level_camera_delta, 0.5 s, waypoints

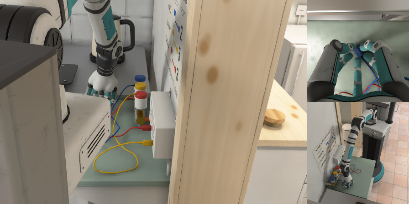R -170 602 1122, -17 96 20, 61 26 -74, 27, tips 0 -22 147, 20 -7 146, 13 18 147, -13 17 147, -20 -7 146. Base. Camera 625, 3 46 89, 100 -6 0

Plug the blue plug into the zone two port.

R491495509500500500499t500501500i500500500m500500500r500500500l500500500 B500500500
